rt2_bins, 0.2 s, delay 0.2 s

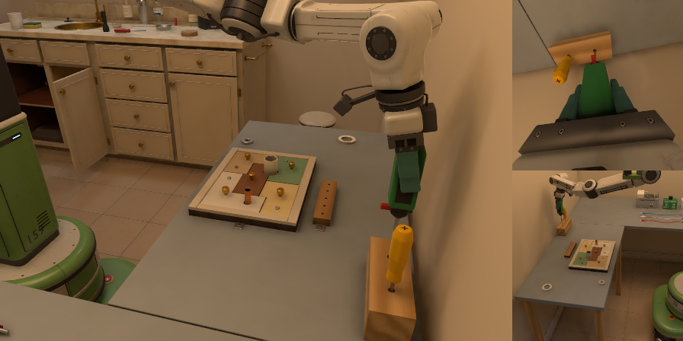R 1011 -178 242, 26 0 -97, 0 100 0, 46. Base. Camera 918 -780 560, -23 84 -48, 96 26 0

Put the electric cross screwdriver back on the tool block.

0 128 128 109 128 128 128 156 128 128 128
